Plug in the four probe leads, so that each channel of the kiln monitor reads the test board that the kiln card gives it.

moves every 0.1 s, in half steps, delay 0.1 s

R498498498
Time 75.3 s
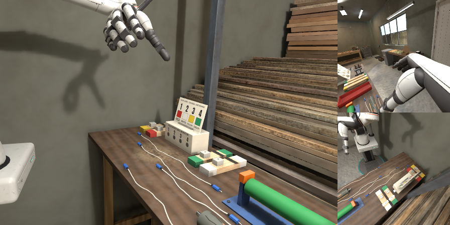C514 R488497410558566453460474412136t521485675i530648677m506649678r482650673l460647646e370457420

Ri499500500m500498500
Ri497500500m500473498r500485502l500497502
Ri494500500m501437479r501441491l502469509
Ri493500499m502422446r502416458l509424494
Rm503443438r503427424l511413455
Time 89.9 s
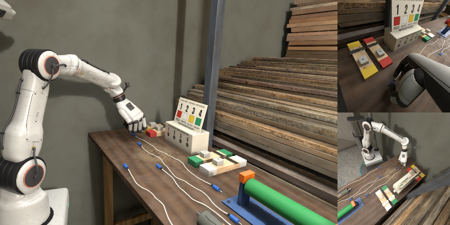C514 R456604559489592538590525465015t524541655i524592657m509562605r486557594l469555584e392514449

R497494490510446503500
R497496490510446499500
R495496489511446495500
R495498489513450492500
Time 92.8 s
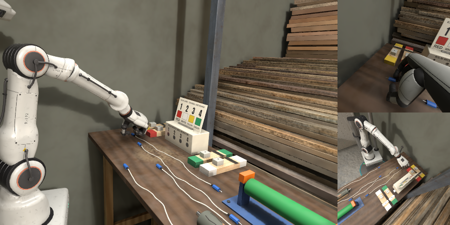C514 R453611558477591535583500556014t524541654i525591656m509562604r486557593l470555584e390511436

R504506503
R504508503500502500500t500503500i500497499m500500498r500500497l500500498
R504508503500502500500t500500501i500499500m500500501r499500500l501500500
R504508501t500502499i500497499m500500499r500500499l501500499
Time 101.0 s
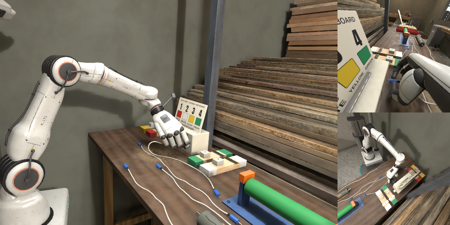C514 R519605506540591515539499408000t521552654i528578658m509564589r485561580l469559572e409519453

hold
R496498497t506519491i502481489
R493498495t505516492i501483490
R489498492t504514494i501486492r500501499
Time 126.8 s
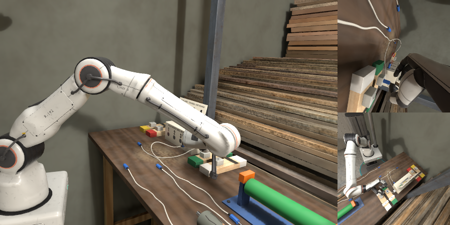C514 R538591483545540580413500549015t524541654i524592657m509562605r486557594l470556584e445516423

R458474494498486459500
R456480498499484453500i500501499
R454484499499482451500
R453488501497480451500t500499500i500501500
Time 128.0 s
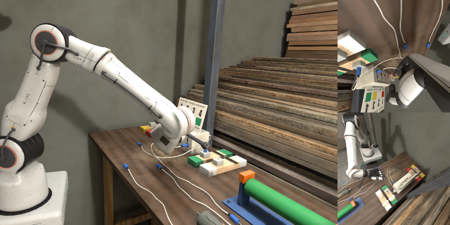C514 R509582486527500596449585514018t524539654i524595657m509562605r486557594l470556584e416497425

R460500514494476455500
R462502515494476455500t500499501i500501500
R464500515494476455500
R463502517492476454500t500499500
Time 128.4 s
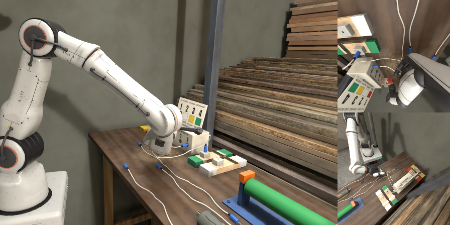C514 R500582490508497600481598504019t524538655i524595657m509562605r486557594l470556584e408494426

R463502517492476454500
R465504519492476454500
R467506519492476456500
R467506521492474454500
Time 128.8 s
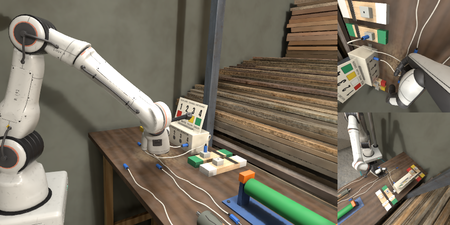C514 R491583494489503599516599499020t524538654i524595657m509562605r486557594l470556584e401492427

R467506521492474456500
R469506522490474458500
R470508524490474456500
R470508526490474456500
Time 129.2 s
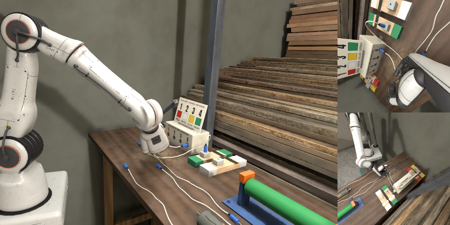C514 R484586498474514595544590499020t524538654i524595657m509562605r486557594l470556584e397492427

R470508526488474458500
R470510526488474458500
R474512527488474458500
R474512529488472460500
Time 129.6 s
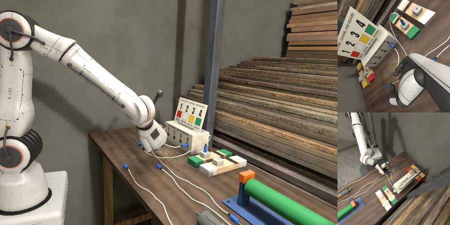C514 R477590505461535585573568505020t524538654i524596657m509562605r486557594l470556584e390491427

R473512531486472460500
R473514531486472458500
R473516531486472460500
R475518531486474460500
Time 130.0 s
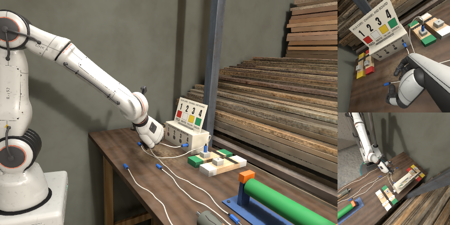C514 R471594511458557571589543518020t524538654i524596657m509562605r486557594l470556584e386491427

R477518533486474460500
R477520533483472461500
R479522531481472461500
R479522531483472461500
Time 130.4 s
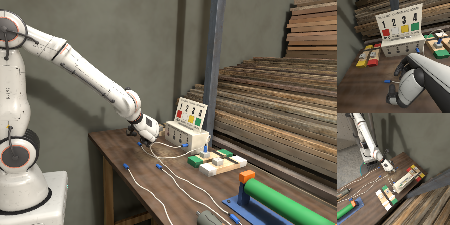C514 R467600517465577553592519534020t524538654i524596657m509562605r486557594l470556584e384490427

R484526530483474465500
R488528527486478470500
R493524519491484478500
R499516510495492489500
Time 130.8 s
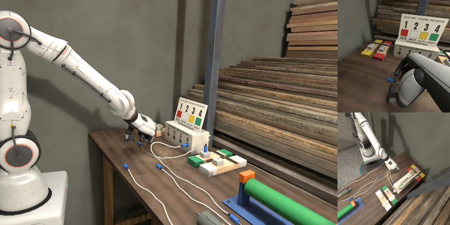C514 R465607523477590537586501550020t524538654i524596657m509562605r486557594l470556584e386491428

R501508504499498496500
hold
R498498498
hold
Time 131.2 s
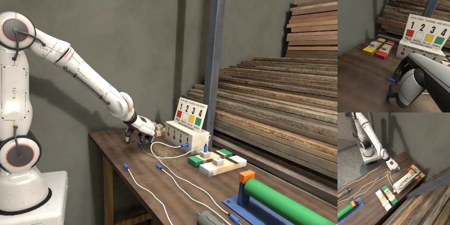C514 R465609524479591535585499552020t524538654i524596657m509562605r486557594l470556584e387491429

Rt500502500i500498500
R502502500t500503499i500497499m500500499r500500499
R504506503500502500500t500503500i500498500m500500501r500499500
R504508503t500501500m500500501
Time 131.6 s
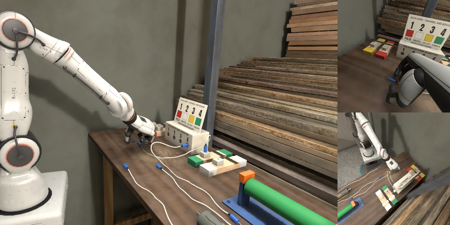C514 R465609524479591536586499552017t524540654i524594656m509562605r486557594l470556584e388491430

R504506501500502500500t500502500i500497499m500500498r500500498l501500499
R504506501502504500500t500503500i500496500m499500500r500501500l500500501
R504506503t500500499i500498499m500500499r500501500l501500500
R504506503500502500500t500500501i500499500m500500502r500500501l500500501
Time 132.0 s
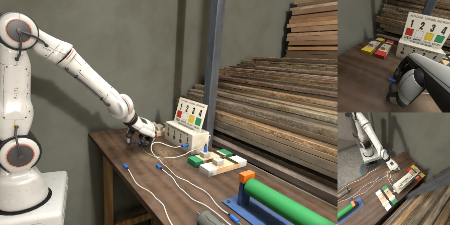C514 R466610525480591536587499550014t524542654i524591656m509562604r486557593l470556584e389491430

R504506503500502502500t500499500i500499500m500500501
R504508501t500502499i500497499m500500499r500500498l500500498
R504508501t500501500i500499500m500501500r499500500l501500500
R504506501t500503499i500498499m500501499r500500499l500500499
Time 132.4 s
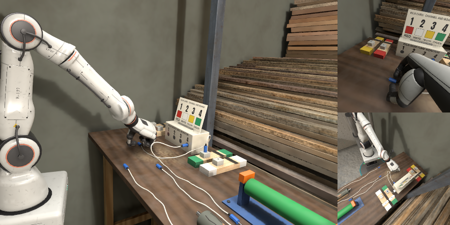C514 R467613525479591536587500549012t524542654i525590656m509561604r486557593l470556584e391491432

R504508503t500501501i500500501m500500502r500500501l500500501
R504508503t500501500i500499500m500500501
R504508501t500499501i500500501
R498498498
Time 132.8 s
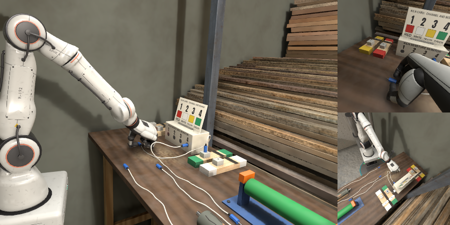C514 R468614526479591536587500549010t524544654i525589656m509561605r486557593l469556584e393491434

Ri499502501
hold
R498500498
hold
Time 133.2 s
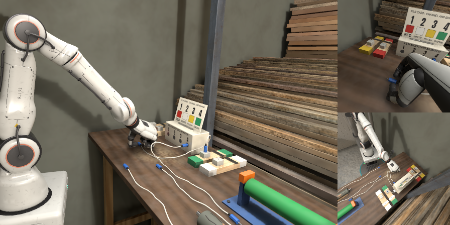C514 R468614526479591536587500549011t524543654i525590656m509562605r486557594l469556584e393491433

hold
hold
R498502498t500503501i500498501
Rt500505500i501495500
hold
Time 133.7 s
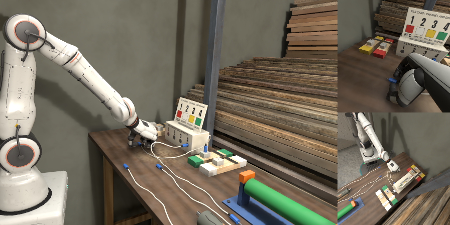C514 R468614526479591537587500549010t525544655i525589657m509562605r486557594l469556584e393491433

Ri500495500
Rt499502500i500495500
hold
Rt499503500i500495500
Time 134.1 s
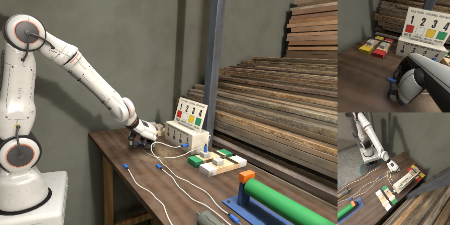C514 R467614526479591536587500549003t525548654i525583656m509562605r486557594l469556584e393491433

Ri500495500
Rt499503500i500500501
Rt499500499i500499499
Rt500502499i501497498m500500497r500500497l501500497
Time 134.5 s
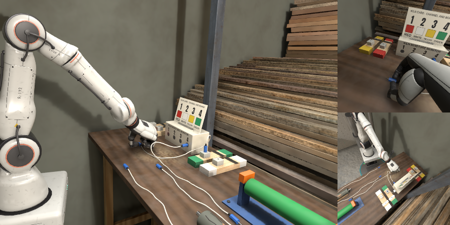C514 R467614526479591536587500549000t525550654i526581657m509562605r486557594l469556584e393491433

Rt500504498i501495497m500499495r500500496l501501496
Rr500500496
Rt500506499i500495498m500500495r500500496l501501496
Rm500500495r500500496
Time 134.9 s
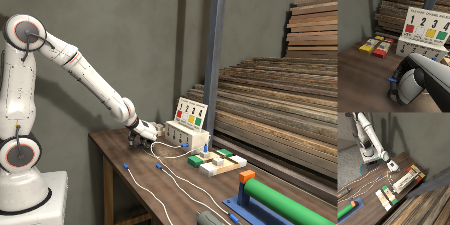C514 R467614526479591536587500549000t525550653i526579656m509561601r486557590l470557581e393491433

Rt500505499r500501496l501501497
Ri501495498m500500496r500501496l500501497
R500498500t500506498i501494497m500500496r500501496l500501497
R500490502t500508497i501492496m500500496r500501496l500501497
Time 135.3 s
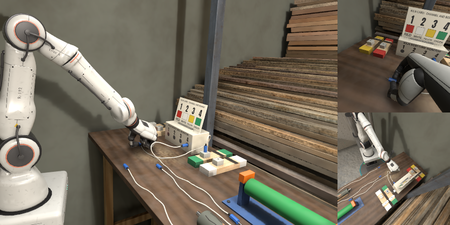C514 R467614526479591536587500549000t525550654i526579656m509561596r486558585l470558577e393491433

R497476508m500501496r499501496l500501497
R489452519502498500500t501506498i501494498
R479434531502496500500t501503499i501497499m500502498r499502498l500501498
R474422543502496502500t501504499i501496499m500502499
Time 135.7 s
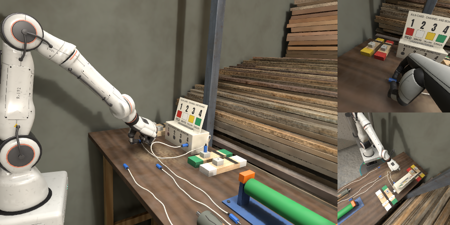C514 R466607529479590537587500550000t524551654i526579657m509562590r486559581l469559573e388491430

R469420548502496502500t501505498i501495497r500502499
R468416552500498502500t501507497i501493496
R470416552t501508497i501492496
R475420549498502500500t501509496m500500499
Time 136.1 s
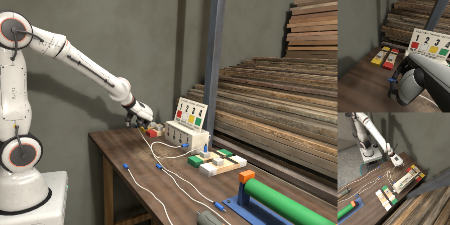C514 R460590540478590537586501551000t525551654i526579656m509564590r486560580l469560572e384490427

R478426541498504498500
R484440530500504498500i502491496
R490464517
R495484507
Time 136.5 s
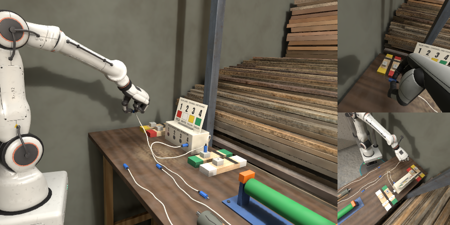C514 R456576548480591536587500549000t525551654i526579657m509564589r486560580l469560572e383490426

Rt501508497i501492496r500501499
R500500498t501505498i500495497
Rt501504499i500496498
Rm500500501r499500500
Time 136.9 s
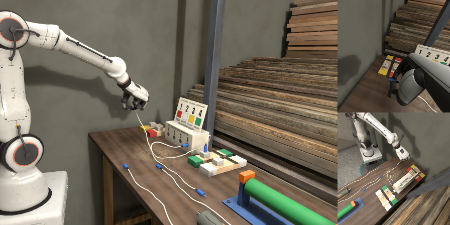C514 R455575549480591536587500549000t525551654i526579657m509564589r486561579l469560572e383490426

Rr499500501l501499501
hold
R501500496
hold
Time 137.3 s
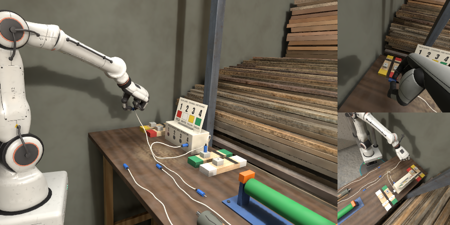C514 R456575549480591536587500549000t525550655i526579657m509564589r485561580l469559573e383490426

hold
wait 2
R503490496500502500500
R505480493500506502500
R512474488497516506500
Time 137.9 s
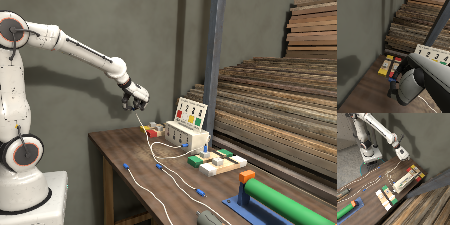C514 R456574549480591537588500548000t525550655i526579657m509564590r485561580l469559573e383490425

R519476480493526509500t501505498
R528488476490538511500t501506497i501494497
R535506471490544513500t501507497r500500499
R539522467490548511500t501508497i501493496
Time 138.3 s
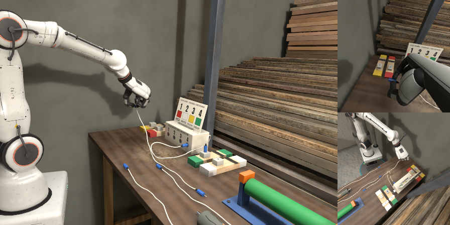C514 R460570545481591537595507531000t525551655i526579657m509564590r485561580l469559573e383490425

R539530467491550507500t502508497i502492496l500500499
R539536469489550505500t502509496i502491495r500501499
R539540469490548503500m500500499
R541544469490550501500
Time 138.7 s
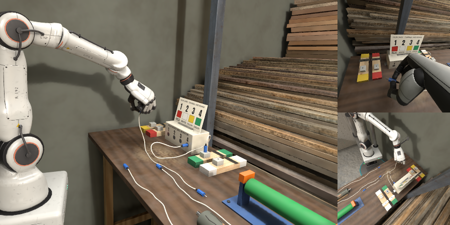C514 R470577538490593537598515490000t525551654i526579657m509564590r486561579l469559572e387491431

R540546471492550497500
R540548473493550495500
R540550473493550493500
R542550476493550491500
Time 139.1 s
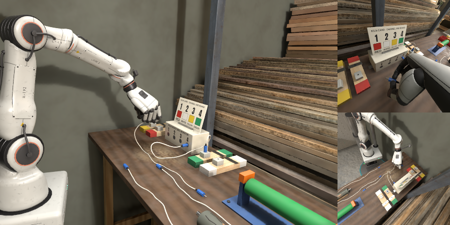C514 R479587532505594533588512454000t525551654i526579657m509564589r486561579l469559572e393492441

R544550478495550489500
R547552482496550487500
R548548487498546486500
R548544493498542486500
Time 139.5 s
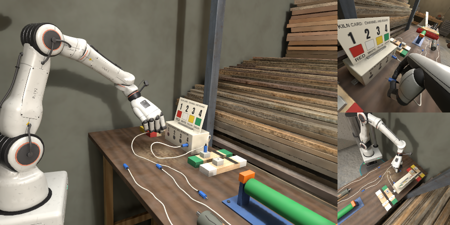C514 R489597528521594527569505428000t525551654i526579657m509564589r486561579l469559572e399496451

R547536497500536486500
R536522503499522490500
R524510503499510496500
R510502501500504498500t501508497i501492496
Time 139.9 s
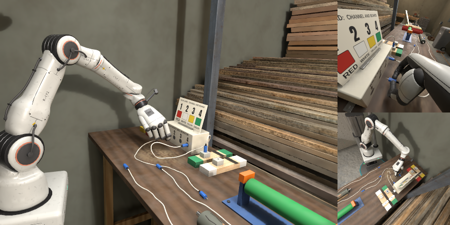C514 R499604527535592519549499413000t525551654i526579657m509564589r486561579l469559572e407502463

Rt501507498i501493497
R498496498t501504498i501496498l501501500
Rt501504498m500500501
Rl501500501
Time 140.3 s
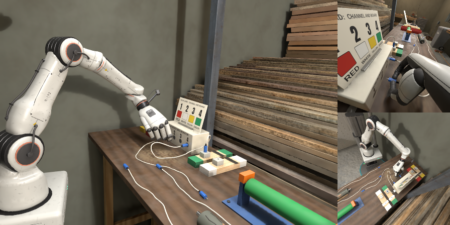C514 R501605527536591518547499412000t525551655i526579657m509564589r486561579l469559572e408503465

Ri500495498r500500501
hold
R498496498
hold
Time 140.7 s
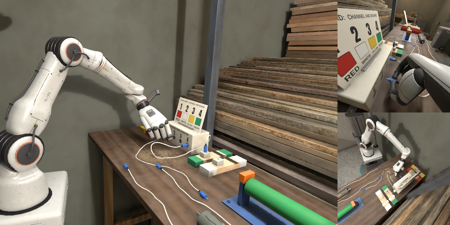C514 R501605527536591518547499412000t526551655i526579657m509564589r486561580l469559573e408503465

hold
hold
R500498498t500507497i501493496m500500501r500499500l501500501
R504498501500498500500t501509496i502491495
R506498503500496500500i502490495r500500499l501500500
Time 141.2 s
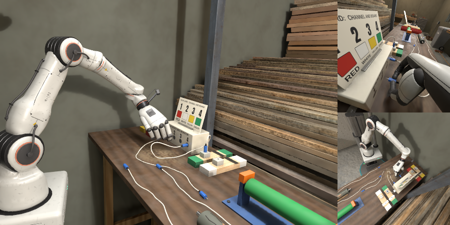C514 R501605528536591519548499412000t525551654i526579657m509564590r486561581l469559573e408503465

R507496505500496500500t501509496m500500499l500500499
R505496505500496500500
R506498503
R506498501
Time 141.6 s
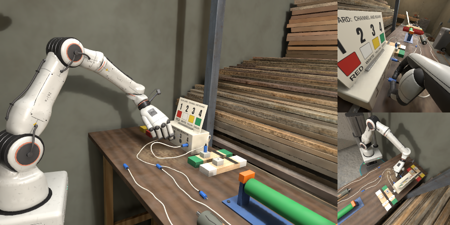C514 R503604529535592519550499413000t525551654i526578657m509564589r486561580l469559572e408504465

R506498503
R506498503
R506498503
R506496501t501510496i502490494
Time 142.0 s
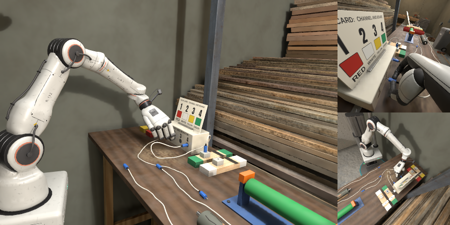C514 R504604530536591519550499413000t525551654i526578657m509564589r486561580l469559572e409505466

R502498500t502512495i503488493
Rt502514494i503486492
R500498500t503516492i503484491
Rt502518491i502482489
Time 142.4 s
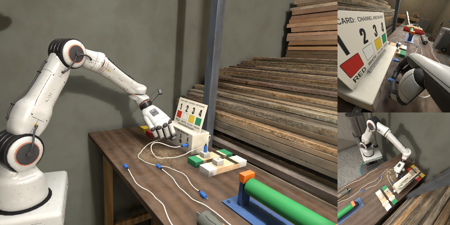C514 R504605530536591519550499413000t525552655i527579657m509564589r486561580l469559572e409505466

Rt503520490i502480488
Ri501480487
hold
R500498500t505522488i504478485
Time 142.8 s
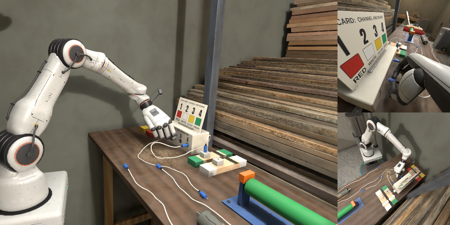C514 R505604530536591519550499413000t524552655i526579657m509564589r486561580l469559572e410505466

R502498500t505520489i505480487
R504496501t505523488i505478485
R506496503
R508496503
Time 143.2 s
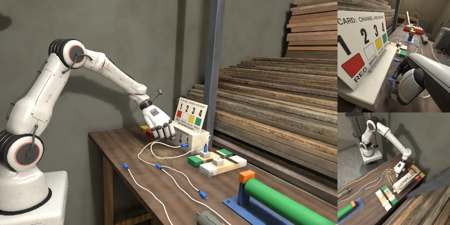C514 R505604530536592519550499413000t524552655i526579657m509564589r486561580l469559572e410505466

R508498503
R506498503
R508496503
R510496503
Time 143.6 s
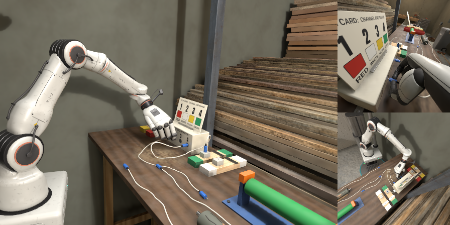C514 R506605531536592519550499413000t524552655i526579657m509564589r486561580l469559572e410506467

R509496505
R509496505
R511498506
R513498508
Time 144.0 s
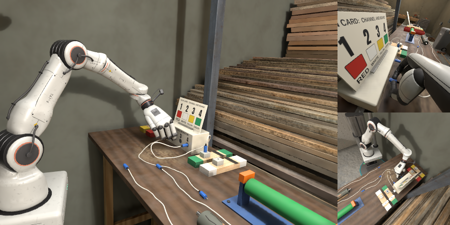C514 R506605531536592519550499413000t523552654i526579657m509564589r486561580l469559572e411506467

R515496508
R513496506
R511496506
Rt505522487i505477485
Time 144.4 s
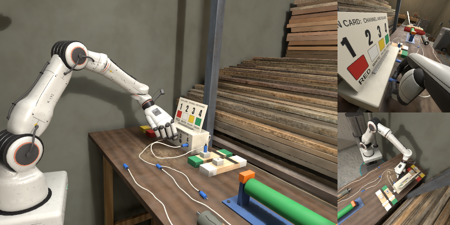C514 R507605532535592519550499413000t523553654i526579657m509564589r486561580l469559572e411506468

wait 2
R502496500
R494496497t504517491i504482489
R494496497t501506497i501494497
Rt499500500i500501500
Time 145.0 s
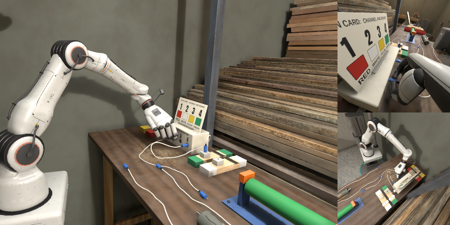C514 R507604531536591519550499413000t523552654i526579657m509564589r486561580l469559572e411506467

R496498497t499499500
Rt499497500i500502500
Rt500497500i500502500
Rt500494500i499507499m500499502r500499502l500499502
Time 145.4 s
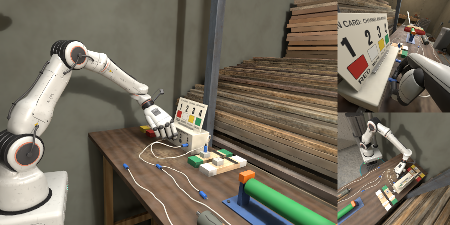C514 R507604532536591519550499413002t522550654i526582658m509564589r486561580l469559572e411506467

Rt501496500i499507499m500499508r500498506
Rm500497511r500498505l501497507
Rt502500500i500501500m500498510r500498509l501499505
R499496496t501498500i500501500m499500508l502497505
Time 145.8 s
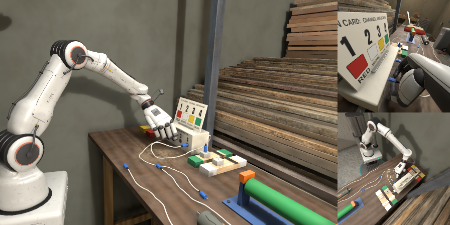C514 R506605532536591519550499413008t523546654i525589657m509561600r486558586l469556578e411506467

R495490493m499500503r500499507l501498504
R489482492t500497500m500501503r500500503l501498504
R483474490t500497500i499502499m500501502r500500503
R482472487l500501502
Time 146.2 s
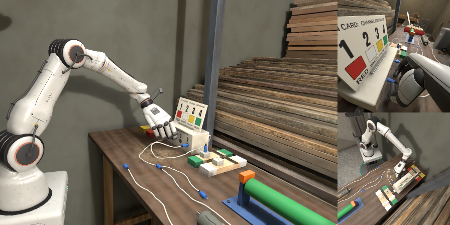C514 R504601530536591519550499413011t524543654i525590657m509562604r486557593l470554583e409504465

R487482492i500501500
R496492497m500500501l500501501
R500498498
hold
